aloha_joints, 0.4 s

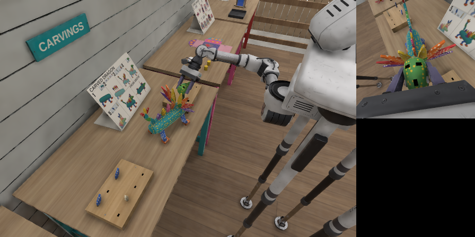R joints 77 85 -81 103 -58 75 -56, 716 -71 220, 11 66 -74, 98 -18 -1, 55. Torso joints 672. Base. Camera 283 733 933, 34 -60 -72, -86 -51 2
[1.340, 1.488, -1.420, 1.798, -1.011, 1.308, -0.971, 0.50, 0.672, 0.000, 0.000, 0.000]

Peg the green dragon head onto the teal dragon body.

[1.343, 1.475, -1.436, 1.801, -1.025, 1.299, -0.980, 0.41, 0.672, 0.000, 0.000, 0.000]
